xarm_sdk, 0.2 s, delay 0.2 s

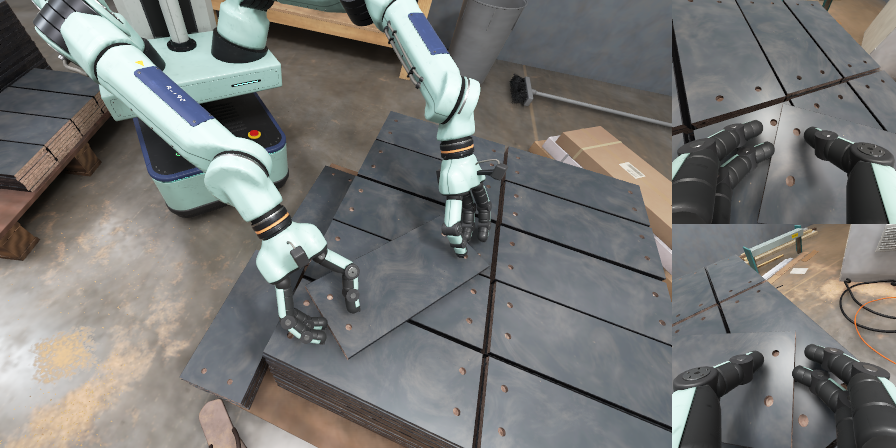R 974 15 365, 73 22 -65, 10 -97 -22, 44, tips 0 -38 176, 15 36 178, -15 22 175. L 960 346 366, 65 -1 -76, 27 -93 24, 45, tips 0 38 177, 15 -36 178, -15 -23 175. Camera 1116 -102 881, -49 34 -81, 48 87 8
right.set_servo_cartesian([974.0, 15.3, 365.2, -161.0, -46.6, -8.4])
right.set_gripper_position(247)
right.move_thumb(0.0, -37.8, 176.4)
right.move_index(15.2, 35.8, 177.8)
right.move_middle(-15.2, 22.0, 174.9)
left.set_servo_cartesian([960.4, 346.2, 365.6, 162.4, -36.9, 27.0])
left.set_gripper_position(252)
left.move_thumb(0.0, 37.6, 176.7)
left.move_index(15.2, -36.4, 177.8)
left.move_middle(-15.2, -23.5, 174.9)

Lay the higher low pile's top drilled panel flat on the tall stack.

right.set_servo_cartesian([972.6, 15.0, 367.4, -160.4, -46.3, -8.7])
right.set_gripper_position(317)
right.move_thumb(0.0, -43.9, 176.4)
right.move_index(15.2, 42.3, 177.8)
right.move_middle(-15.2, 35.8, 177.6)
left.set_servo_cartesian([960.4, 346.7, 368.5, 161.8, -36.6, 27.4])
left.set_gripper_position(314)
left.move_thumb(0.0, 43.7, 176.7)
left.move_index(15.2, -42.4, 177.8)
left.move_middle(-15.2, -35.1, 177.3)
